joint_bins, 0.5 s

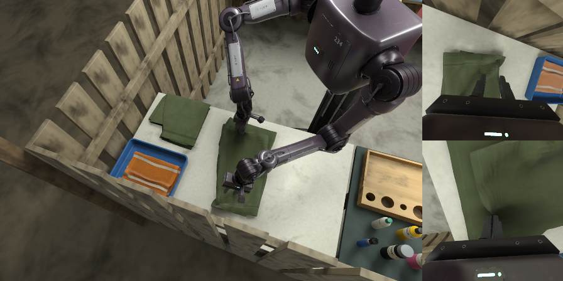R joints 77 21 -124 91 -47 -15 21, 407 -74 46, 6 6 -100, 67 74 9, 3. L joints 15 -2 0 86 5 -81 52, 596 222 147, 34 -1 -94, 79 -53 30, 30. Torso joints 880. Base. Camera 685 505 1211, -9 -45 -89, -93 36 -9

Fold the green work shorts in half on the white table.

131 135 128 140 126 124 131 11 128 128 128 128 128 128 128 69 128 128 128 128
